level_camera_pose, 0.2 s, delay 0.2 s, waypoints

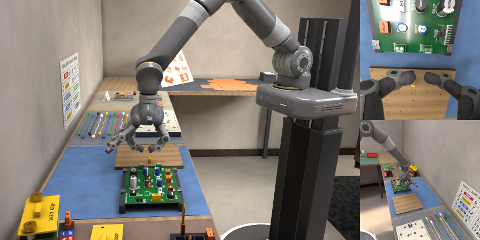R -105 447 1104, -3 100 0, -99 -3 -11, 14, tips 0 -20 158, 30 125 157, 0 17 160, -30 124 157. Base. Camera 518, 1 29 96, 100 -3 0
R474612526497600500401497489014t500500500i500500500m500500500r500500500 B500500500

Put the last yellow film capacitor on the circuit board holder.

R475620541496600500401496490014t500500499i500499500
